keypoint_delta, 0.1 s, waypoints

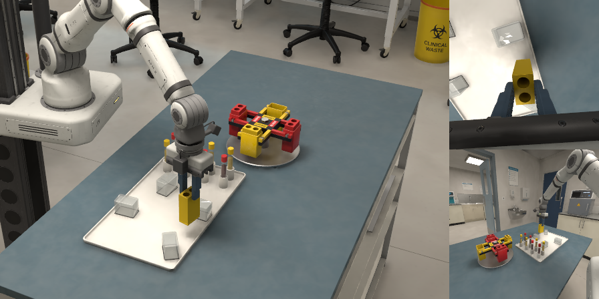R -59 960 1345, 0 100 -1, 80 -1 -60, 28. Base. Camera 1093, 2 53 85, 100 -3 0

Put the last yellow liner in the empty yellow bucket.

R544453583522499485471500511 B500500500
